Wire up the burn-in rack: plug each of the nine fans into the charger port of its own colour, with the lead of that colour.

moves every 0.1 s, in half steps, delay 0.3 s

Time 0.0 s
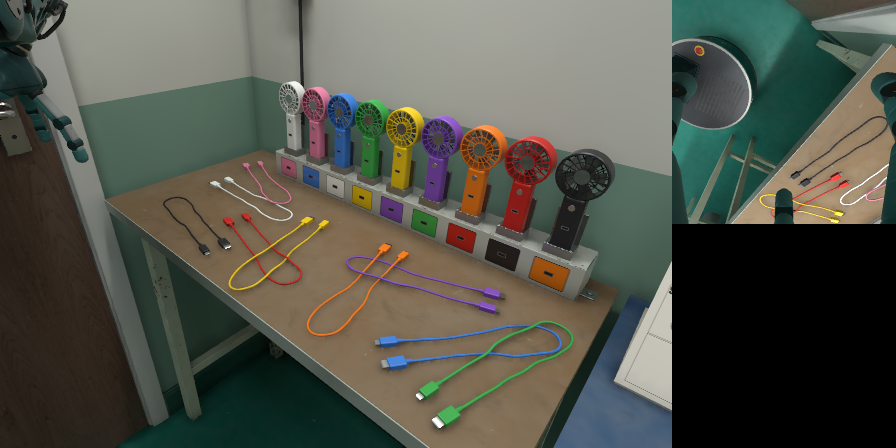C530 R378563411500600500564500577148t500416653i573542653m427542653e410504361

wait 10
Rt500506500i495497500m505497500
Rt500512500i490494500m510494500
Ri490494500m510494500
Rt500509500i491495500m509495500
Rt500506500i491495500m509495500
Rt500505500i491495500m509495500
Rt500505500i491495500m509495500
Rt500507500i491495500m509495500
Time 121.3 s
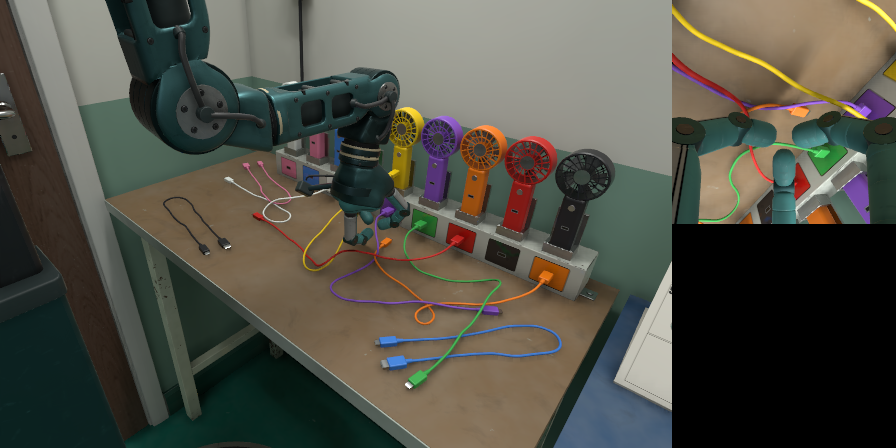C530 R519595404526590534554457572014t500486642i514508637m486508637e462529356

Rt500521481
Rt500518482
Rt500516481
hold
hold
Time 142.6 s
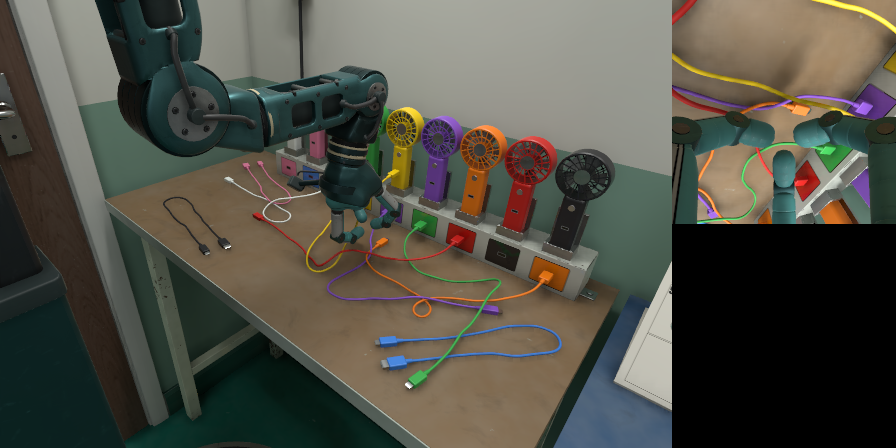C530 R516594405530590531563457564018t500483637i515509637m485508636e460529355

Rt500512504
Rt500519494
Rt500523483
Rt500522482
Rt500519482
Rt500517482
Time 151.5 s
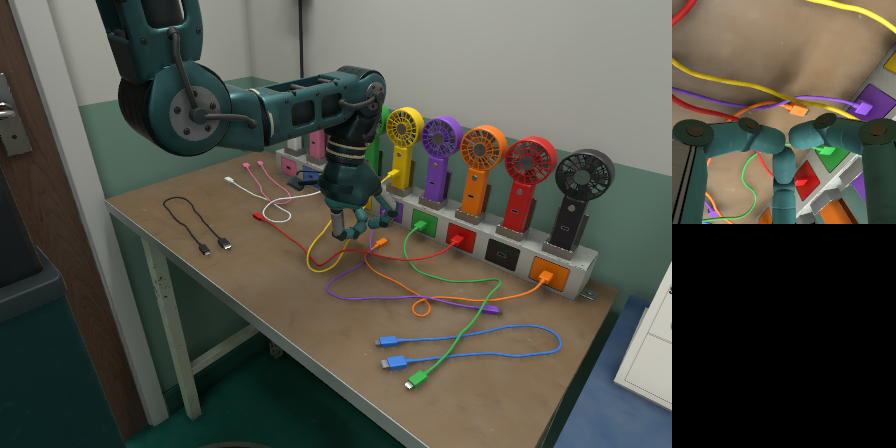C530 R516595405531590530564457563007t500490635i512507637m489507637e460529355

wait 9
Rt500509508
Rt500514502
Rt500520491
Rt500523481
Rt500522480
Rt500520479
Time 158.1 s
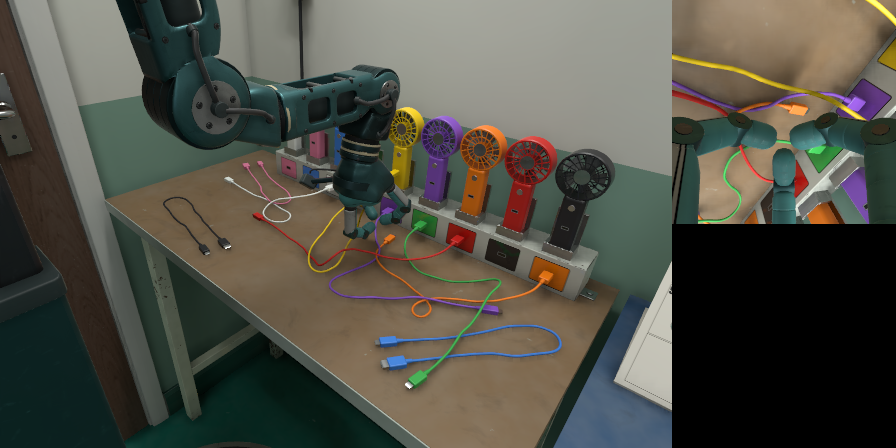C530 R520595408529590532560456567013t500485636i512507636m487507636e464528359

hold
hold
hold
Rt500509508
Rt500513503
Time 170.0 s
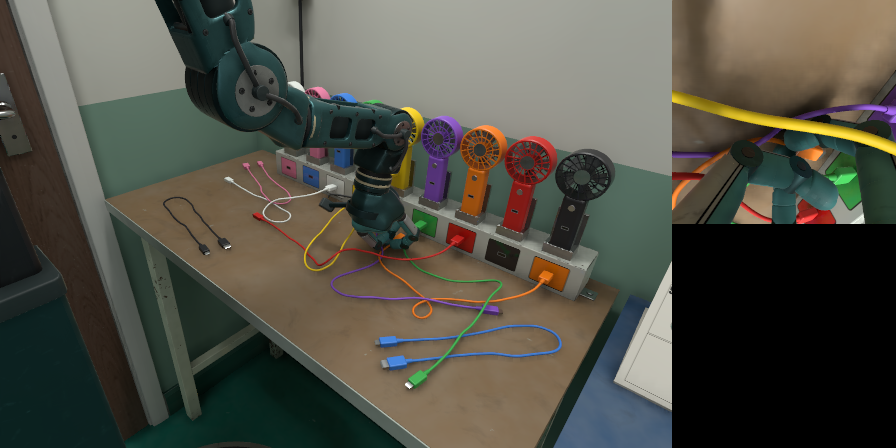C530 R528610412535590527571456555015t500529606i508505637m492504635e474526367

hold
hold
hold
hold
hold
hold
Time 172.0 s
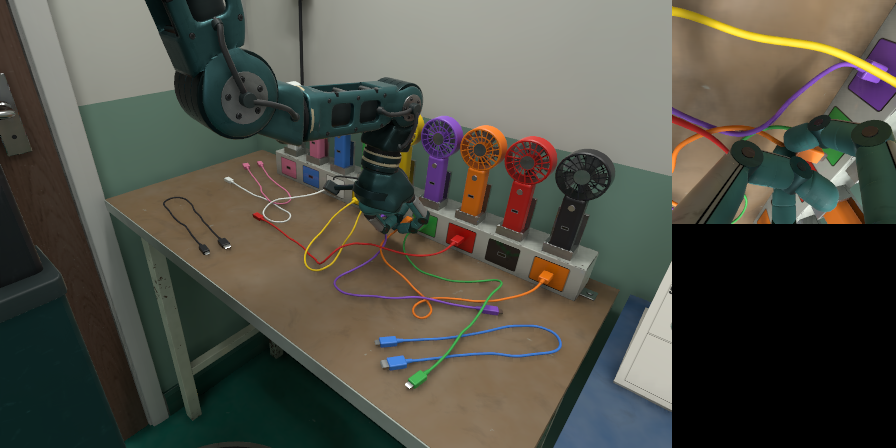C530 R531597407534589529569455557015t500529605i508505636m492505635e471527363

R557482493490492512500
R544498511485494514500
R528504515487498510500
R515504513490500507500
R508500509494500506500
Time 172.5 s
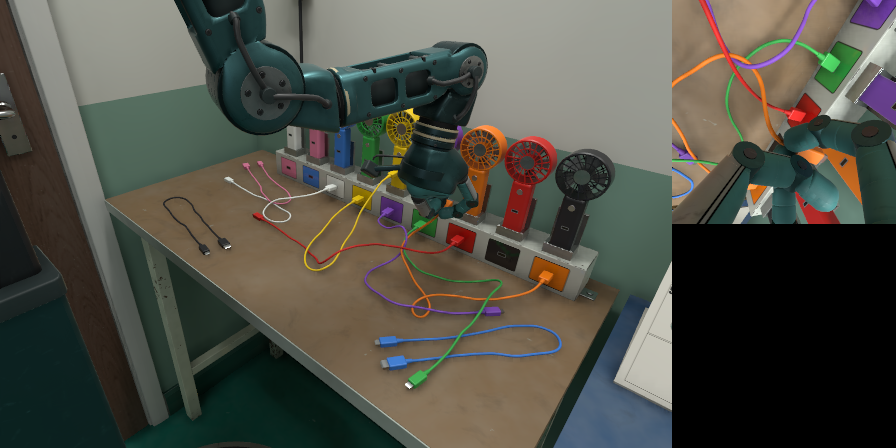C530 R545585397526591532564459565015t500529604i508505636m492505635e482524363

R504500504
hold
hold
hold
hold
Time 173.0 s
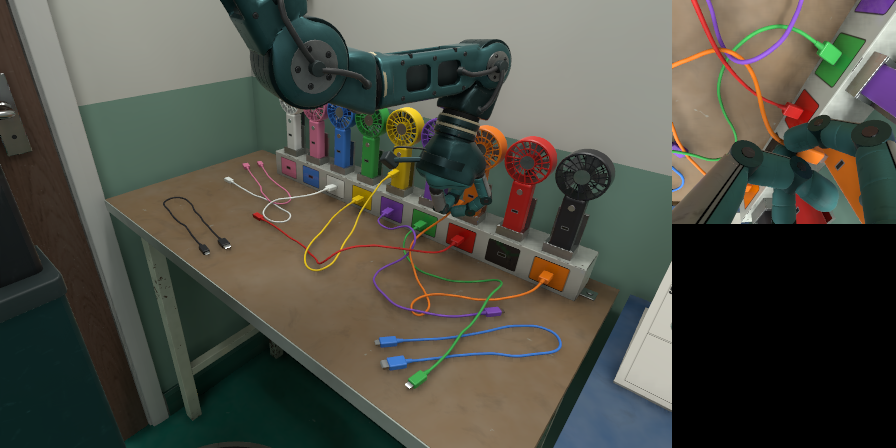C530 R550586400519595525565468569015t500529605i508505636m492505635e491520369

R503498503499500501500
R508496506
R513496507497500503500
R513498507
R511498509
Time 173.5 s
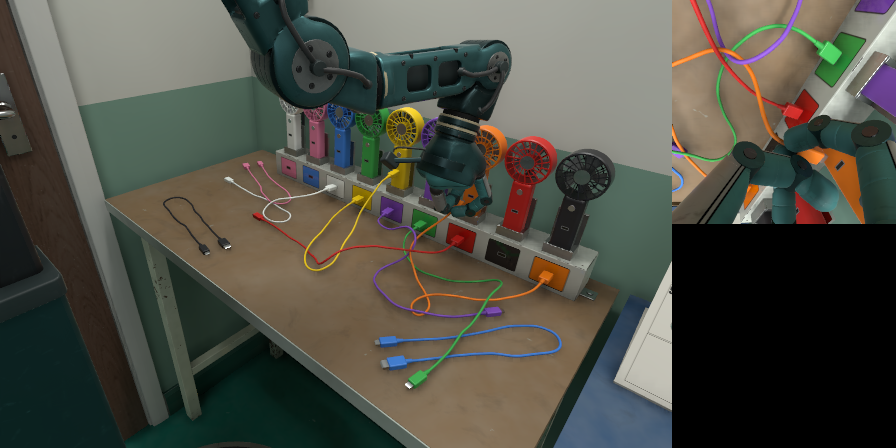C530 R550586400519595525565469569015t500529604i508505636m492505635e491520369

R508500509
R507500507
R504500504
R504500504
R504498504
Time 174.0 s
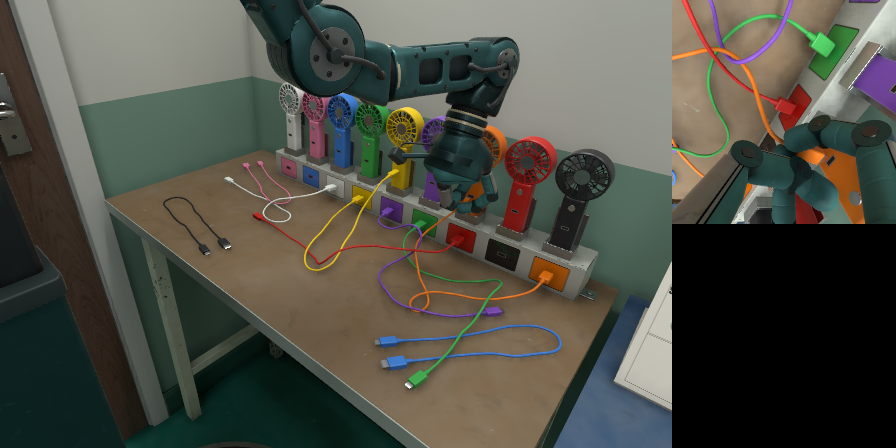C530 R553585402518595524566470569015t500529605i508505636m492505635e495517371

R504498504
R506494506
R510490510
R512488513
R517492517
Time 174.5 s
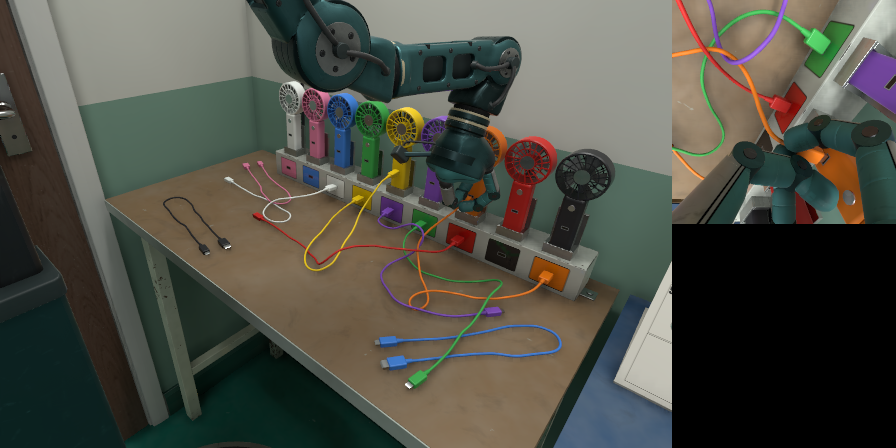C530 R554585403518595524566471569015t500529604i508505636m492505635e497516372

R519496520
Rt500500502
R514496515501498499500
R507500507t500500499
R500502500
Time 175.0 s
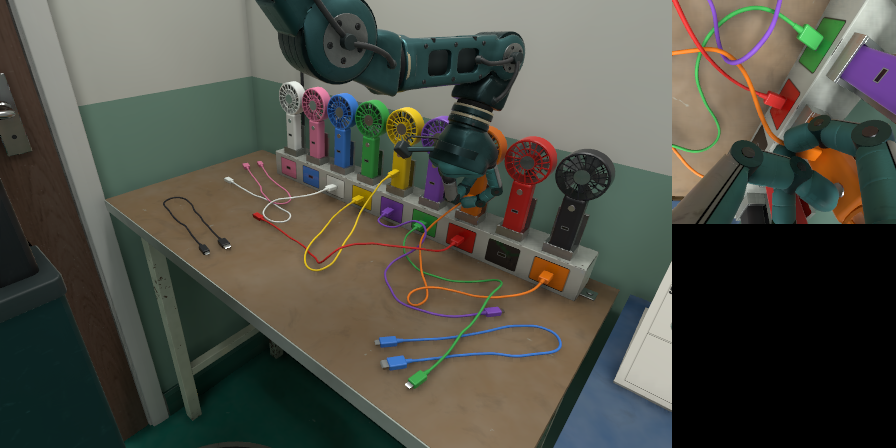C530 R555584404517596523566472569015t500529605i508505636m492505635e499514374

R499502499
hold
R497500500
hold
hold
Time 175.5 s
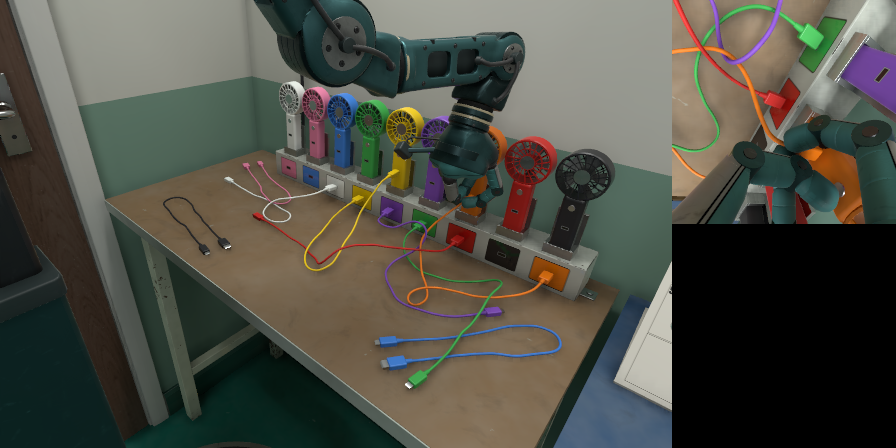C530 R555584404518596524566471569015t500529604i508505636m492505635e498515373

Rt500500503i506503505m493504506
Ri516509509m484509509
Ri516509509m484509509
Rt500500499i517510508m483510508
Rt500500497i504502505m496502505
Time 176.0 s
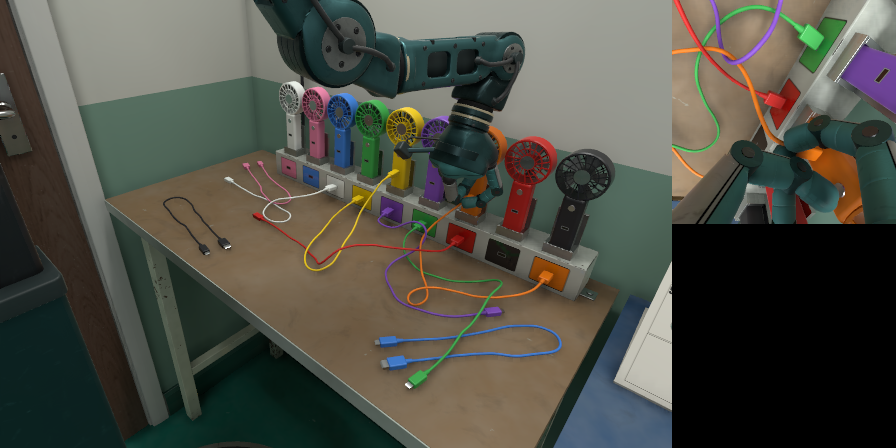C530 R555584404517596524566471570015t500529605i508505637m492505635e498515373

Rt500500498i495497503m505497503
Ri492495502m508495502
Ri494497503m508495503
Rt500500501i498499503m504498503
Rt500500502i500500503m501500504
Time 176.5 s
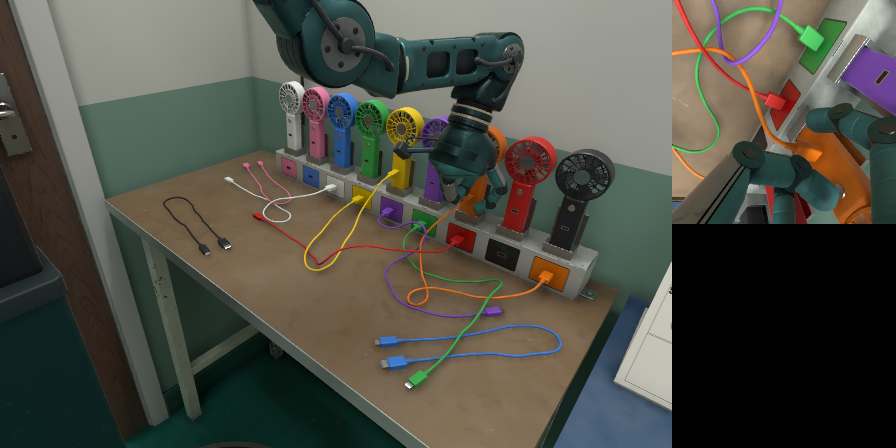C530 R555584404517596524566471570040t500529604i524514648m476514647e498515373

hold
hold
R497484497509500492500t500477521i514508493m485509493
R493468493516502485500t500455530i510506485m490506485
R485462484520502481500i508504485m492505485
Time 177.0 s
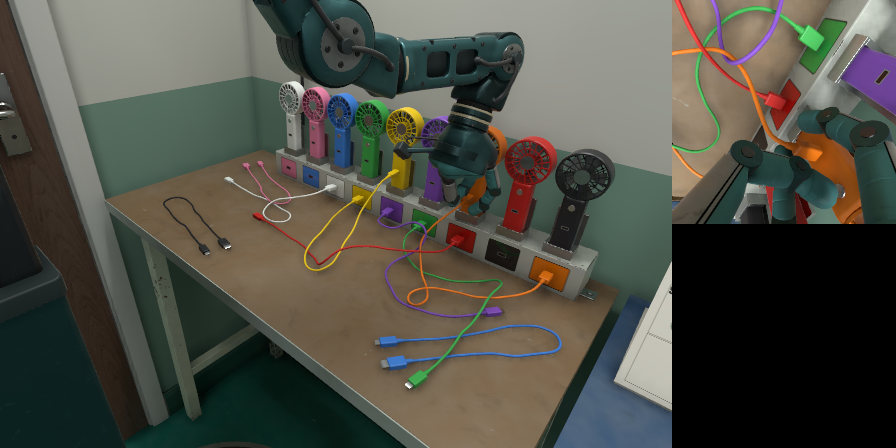C530 R555584404517596524566471570032t500529606i519511652m482511652e498515373

R481462474523504478500i499499490m501499490
R474462453526514475500i493496497m507496497
R475462438526526472500i491495499m510494499
R493474435518540478500i489494500m510494500
R516490441510550488500t500499499i497499498m502499498
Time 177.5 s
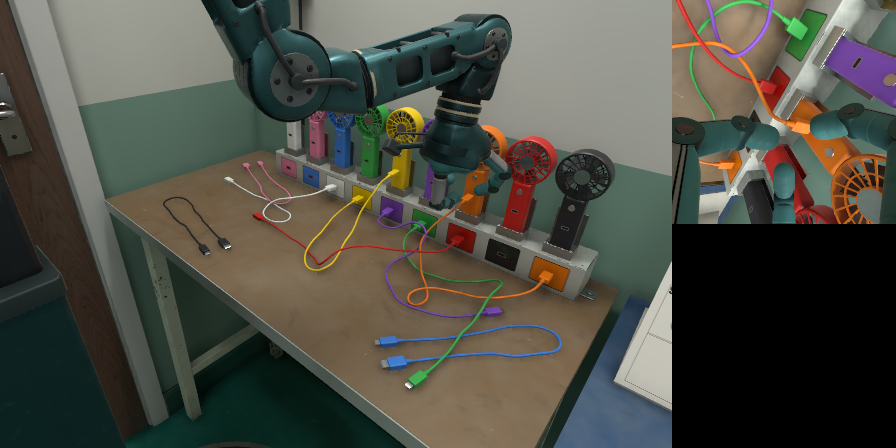C530 R552576400532587538561451562033t500486636i526515637m474515637e486522365

R531502448506556494500t500507495i491495493m508495493
R534508451503558497500t500501500i497498500m503498500
R530510450501560499500t500501499i494497498m506497498
R525508448501558499500t500506496i488493493m512493493
R520506448503558500500t500498502i500500502m500500502
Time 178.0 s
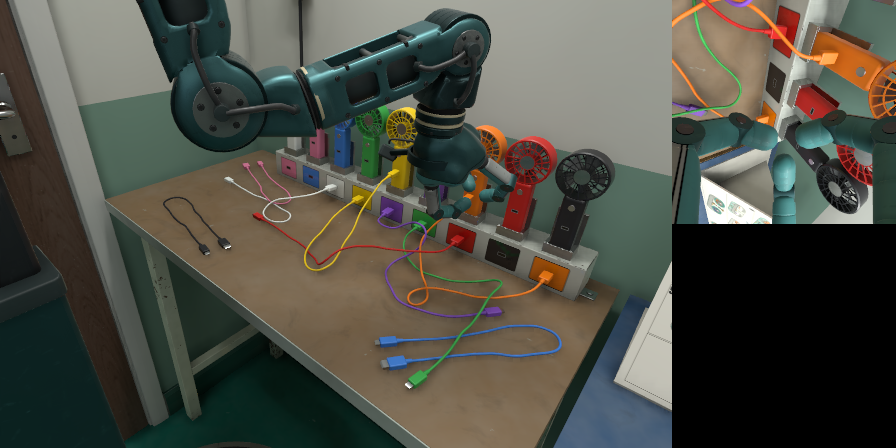C530 R555571385558576529571436527015t500487634i515509633m485509633e471528356

R516506447503558500500t500503499i497498499m503498499
R511508448503558500500t500494504i506503505m494503506
R507510449503558500500i504502503
R504510449506558500500
R499510449506556500500
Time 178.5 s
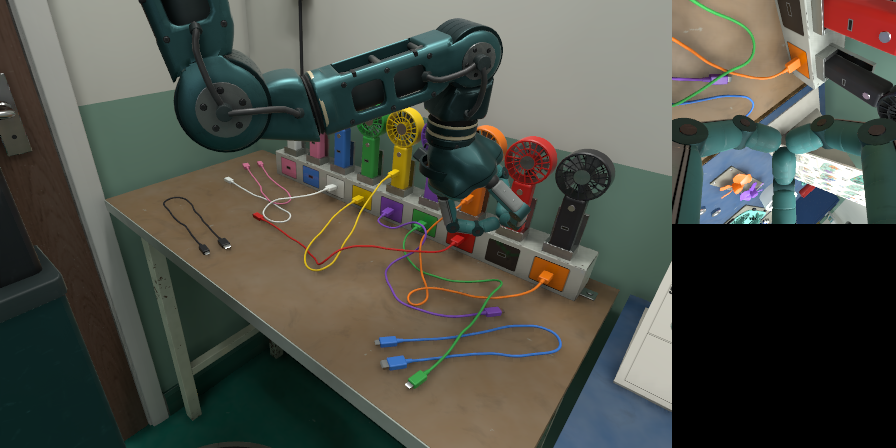C530 R561573370565576497575435486005t500489634i509505633m491505633e472527356

R494510450504556502500
R491510453504558502500
R487510457506558500500
R484512460506558500500
R481512463507556502500
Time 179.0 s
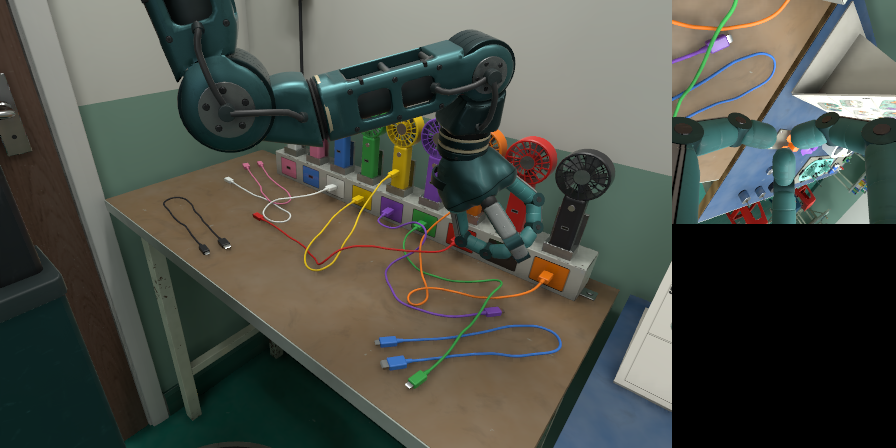C530 R560576355553577466555437445014t500484636i513508636m487507636e474527355

R481512466507556502500
R477512470507556502500
R477512473507556502500
R475512477508556503500
R474514481508556503500
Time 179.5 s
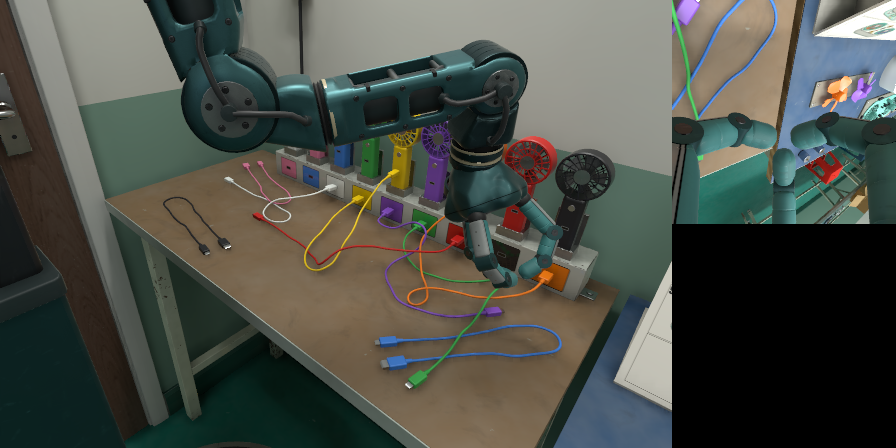C530 R555580345530580449521442421014t500484636i513508636m487508636e475527354

R474514484508556503500
R475512488508556503500
R475512494508556503500
R475512496508556503500
R475514499508556503500
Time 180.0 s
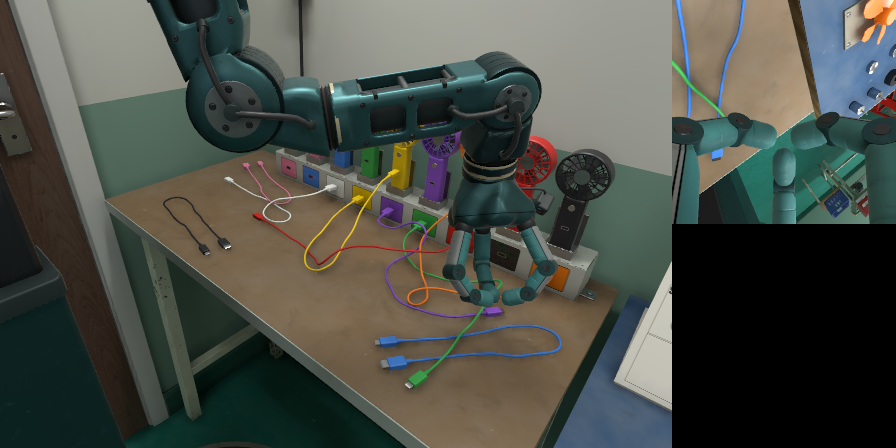C530 R548583340504584446484448416014t500484636i513508636m487508636e477526353

R477514502510556502500
R479516507511556503500
R481520509511554503500
R486526508510544502500
R489530505506532500500
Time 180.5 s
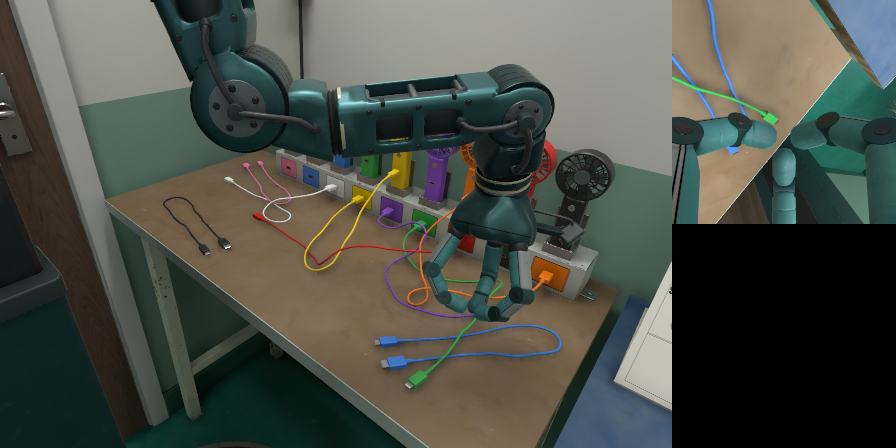C530 R541587340477588459446453430014t500484636i513508636m487508636e479526352

R493528504503520500500
R494524503503512500500
R499514501501506499500
hold
R500500500500500500500
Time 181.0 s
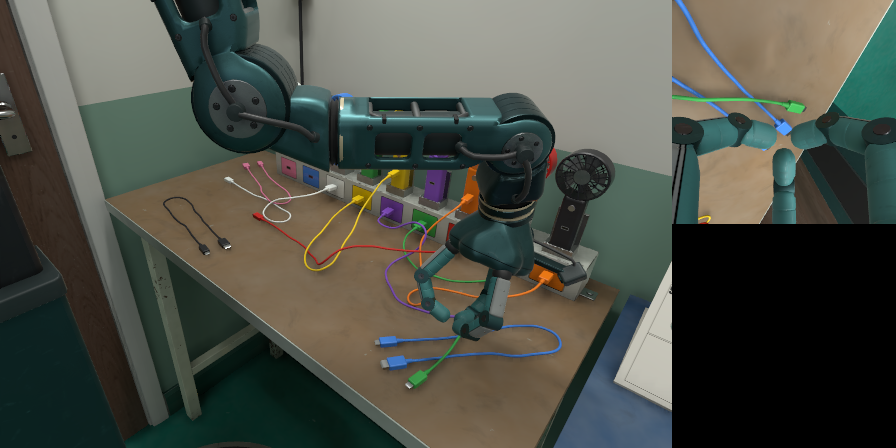C530 R537594342464590475427456448014t500484636i513508636m487508636e480526351

hold
Rt500502507
Rt500509507
Rt500516498
Rt500523484
Rt500523482
Rt500521481
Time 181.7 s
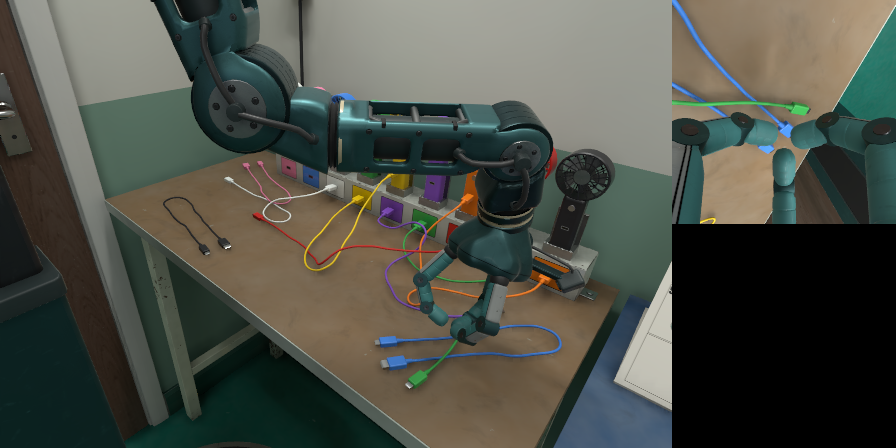C530 R537595342464590475426456449012t500487642i513508636m487508636e479526351

Rt500518483
Rt500516482
hold
hold
R496506498
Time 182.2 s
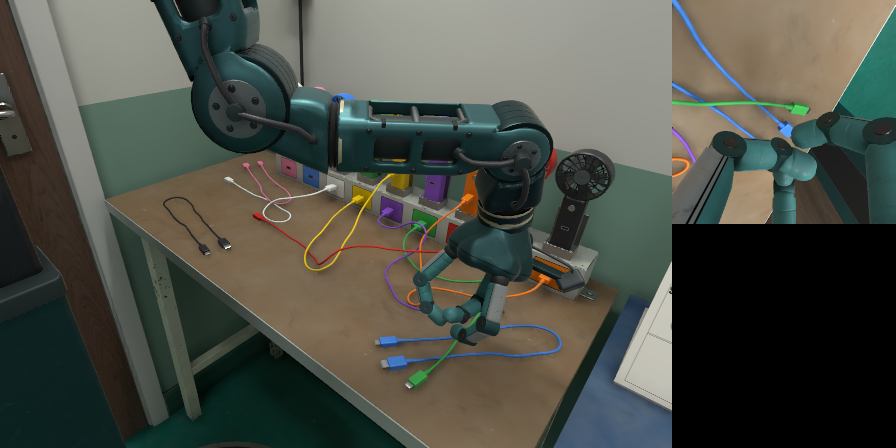C530 R537595342464590475426456449017t500519619i514508636m487508636e479526351

R493516496500498500500
R489526494500494500500
R486534491500494500500
R485540490500494500500t500500498
R485542490500494500500t500499498
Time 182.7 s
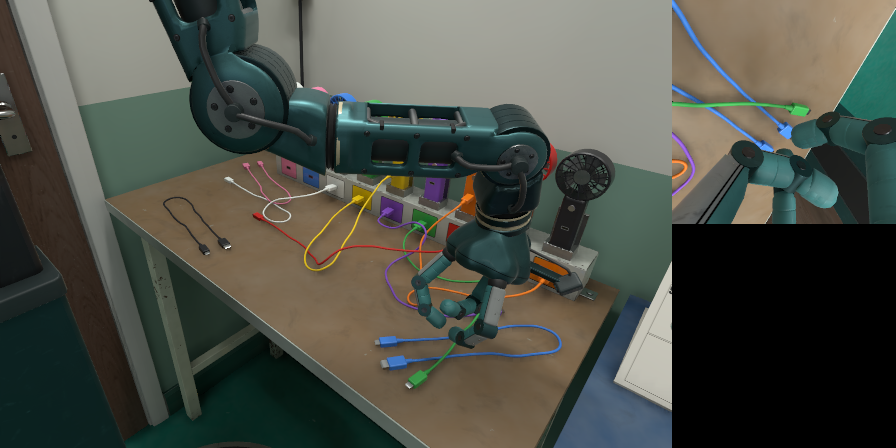C530 R537596342464590475426456449024t500530607i514508636m487508636e479526351

R486538491
R489528494
R494522497
R499518499t500501501
R497512497
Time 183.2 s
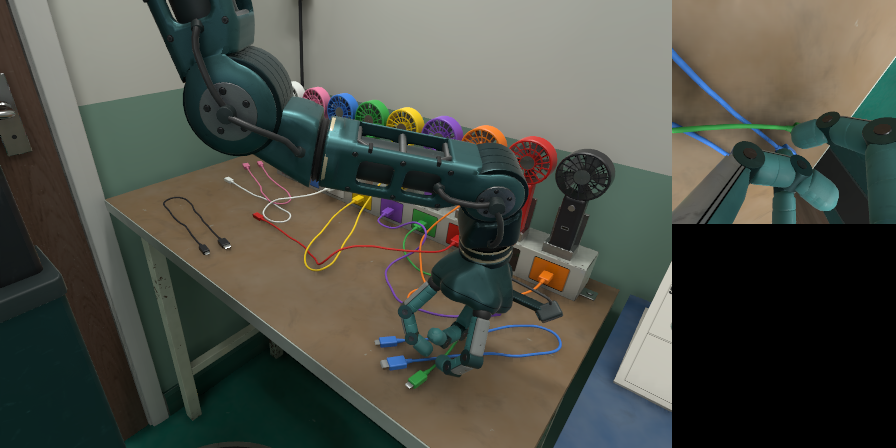C530 R533606339465590473429456445023t500529605i514508636m487508636e478526350

R496506496t500501502
R493502496500498500500t500500501
R494500497
R496500498t500500498
Rt500500498
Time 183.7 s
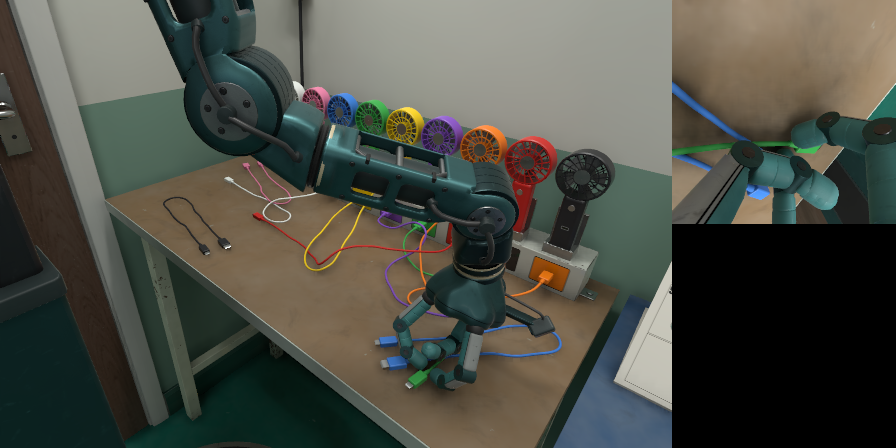C530 R532610338465590473429456445024t500530606i514508636m487508636e478526350

hold
hold
hold
Rt500500501i492495501m508495501
Rt500500502i487492489m513492489
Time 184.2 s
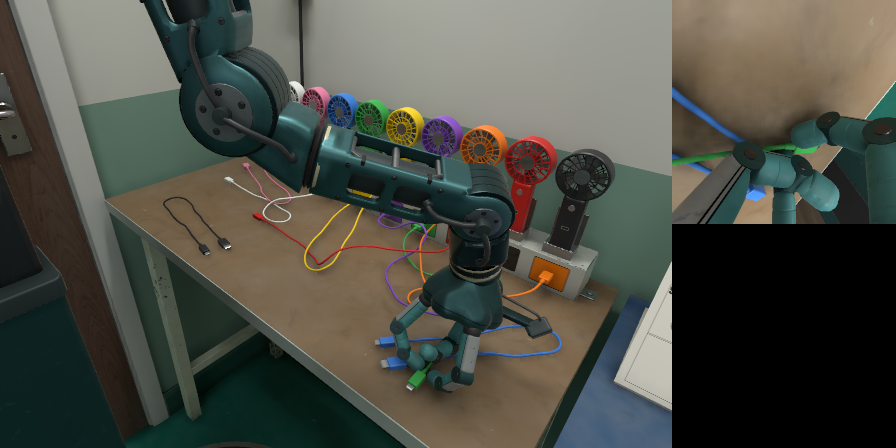C530 R531610338466590473429456444024t500530605i513508636m487508636e477526350

R500500500i487492488m513492488
Ri489494488m513492487
Ri490494491m513493487
Rt500500498m512493487
hold
hold
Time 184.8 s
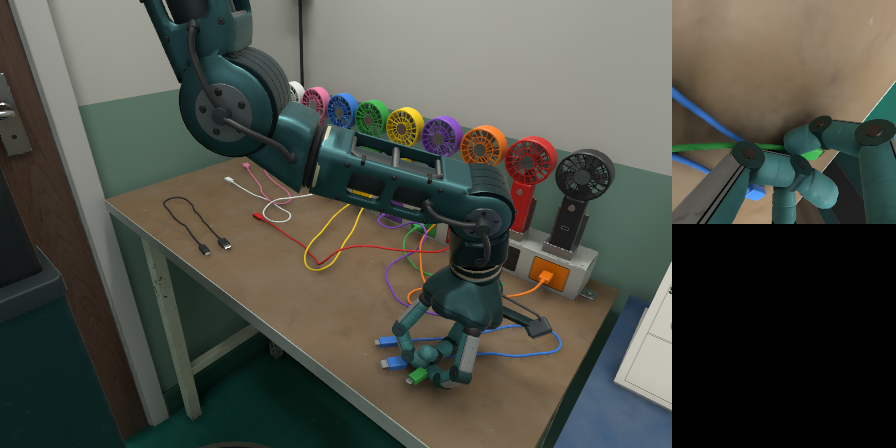C530 R531610338466590473429456444015t500529607i508505633m492505633e477526350

hold
R500496500
R500490500
R500482500
R499474501
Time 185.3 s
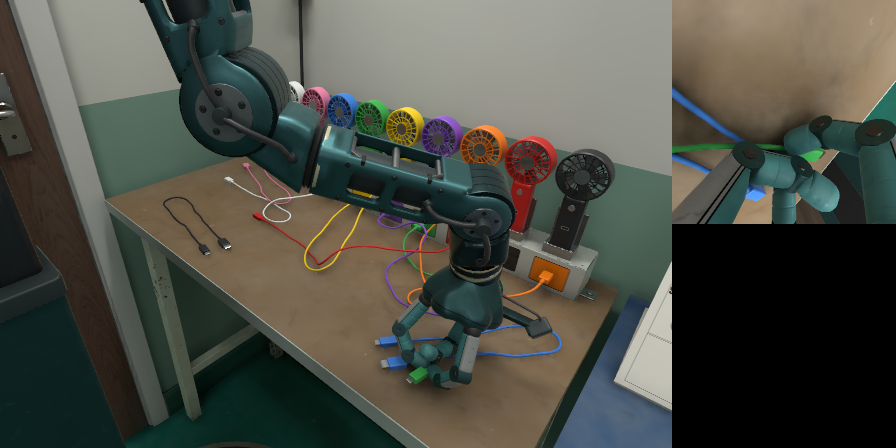C530 R531610338466590473429456444015t500530605i508505633m492505633e477526350

R497456506500494500500
R494442511501486501500
R488440522501470504500
R482448533503456506500
R479460539503450506500
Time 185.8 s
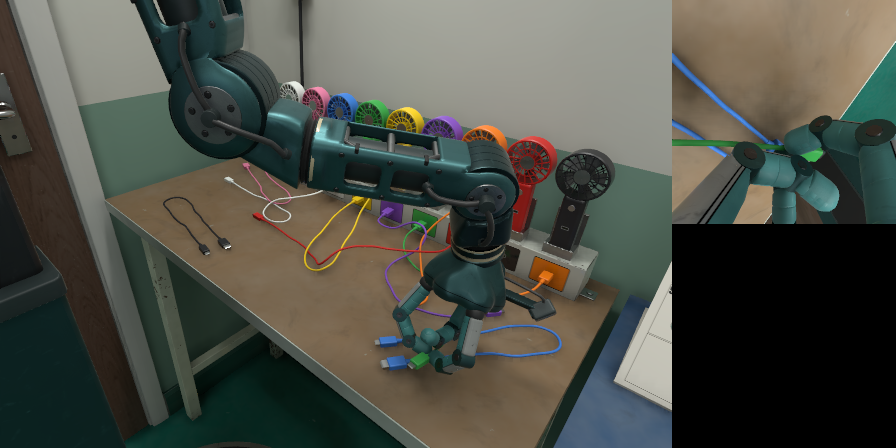C530 R531602338467590472431457442015t500529605i508505633m492505633e474527350

R478468540503448506500
R478474540504448504500
R478476540506448506500
R481478541506448506500
R480480543507448504500
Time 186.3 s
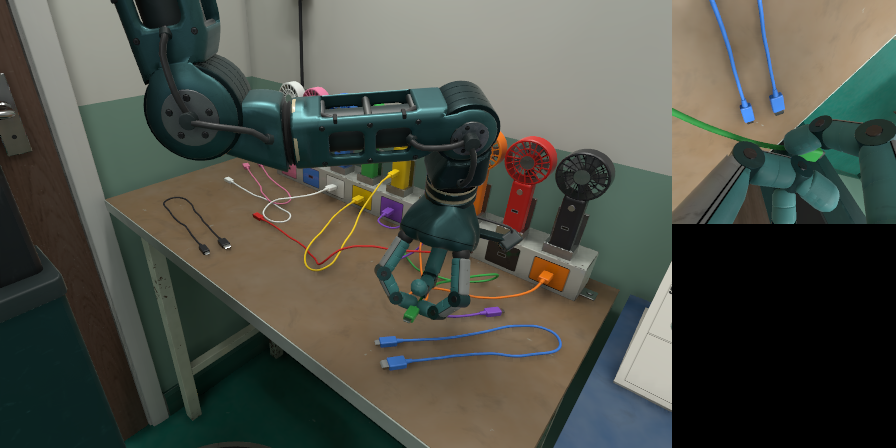C530 R526591347477590462461456419015t500530605i508505633m492505632e467528352

R479484545507450504500
R479486548508450506500
R480488549510450505500
R480490552510450505500
R477494555511450506500
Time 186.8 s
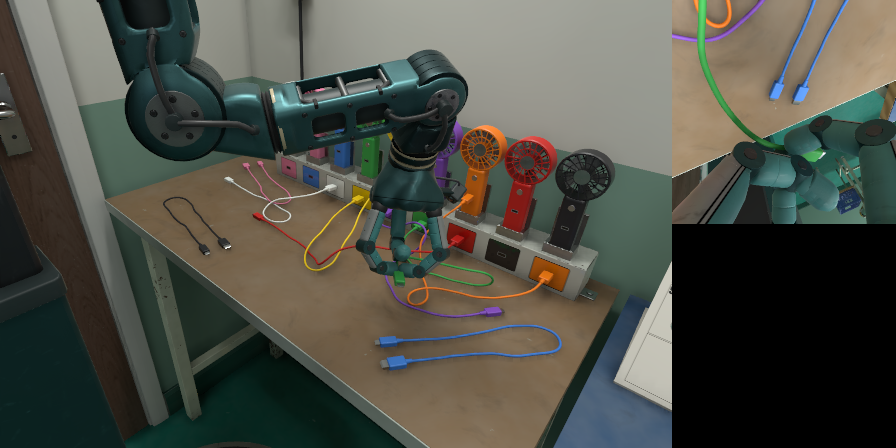C530 R521585358492591460504460408015t500529605i508505633m492505632e462529353

R474494557514450506500
R472494560514450503500
R470494561516452502500
R473492562517452498500
R479486559517452492500
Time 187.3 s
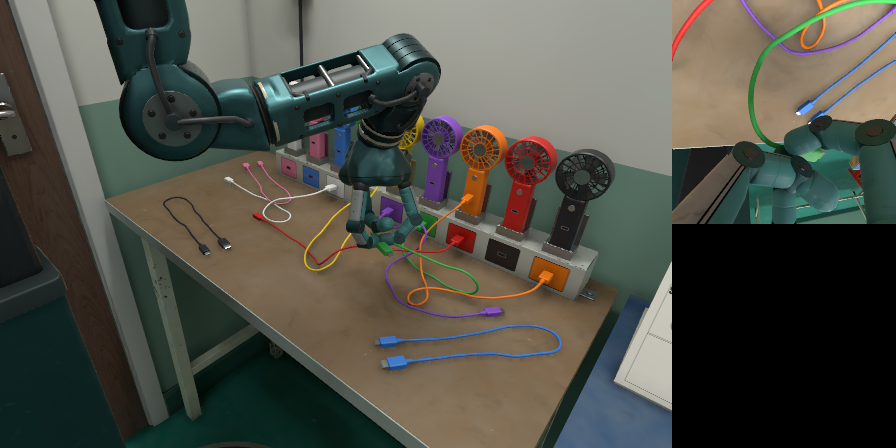C530 R516583373506595469547470417015t500530605i508505633m492505632e459529353

R486482555516452488500
R492480549513454485500
R499482545510454482500
R503484544509452480500
R503490544505452482500
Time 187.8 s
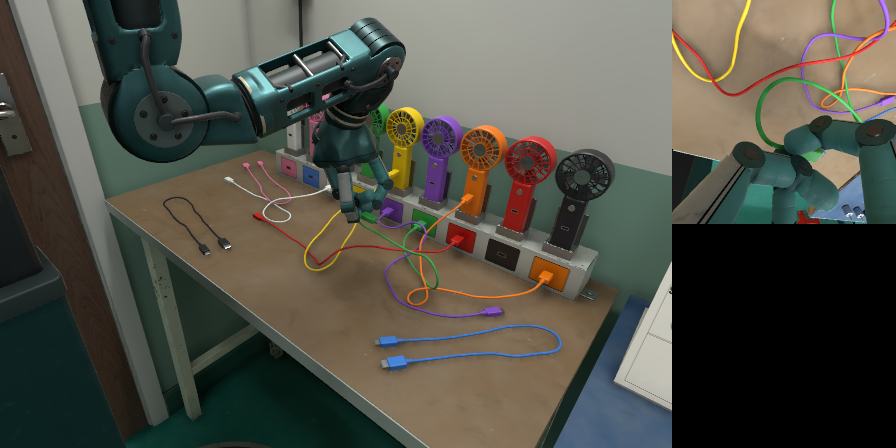C530 R510580389522597488577475441015t500529605i508505633m492505632e456529352

R504494545500452483500
R503500550499452484500
R501502551498452486500
R497506552496450487500
R493508554496450490500
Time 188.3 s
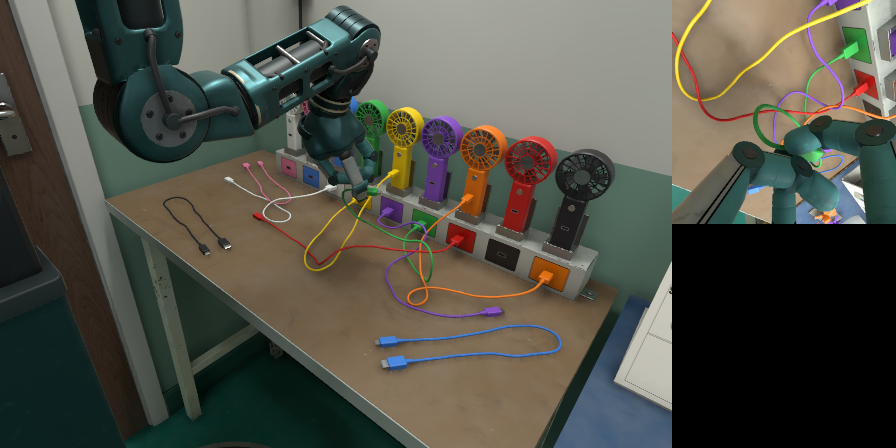C530 R511577401539592505590464477015t500530605i508505633m492505632e455529351

R490510556496450490500
R487512556493450490500
R483512558492448491500
R477514557490448493500
R476516559490448495500
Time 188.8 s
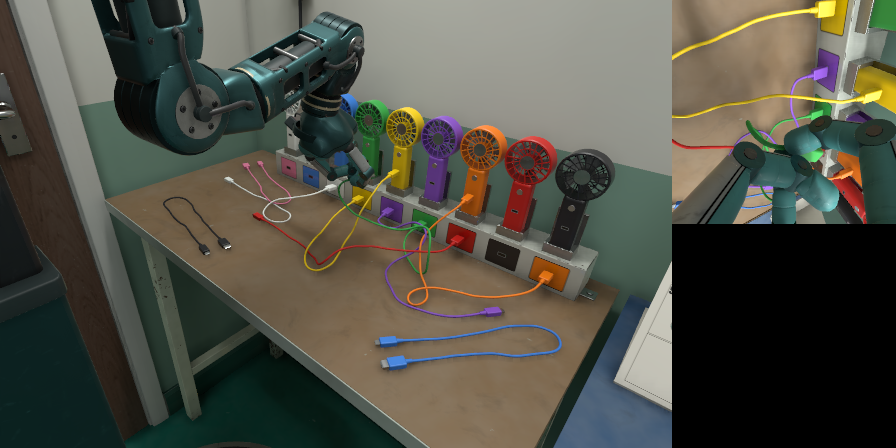C530 R510579416542588521587454519015t500529605i508505633m492505632e459529356

R479518559489452497500
R493520556489462500500
R507522551490476504500
R516518540491488505500
R518512527494494506500
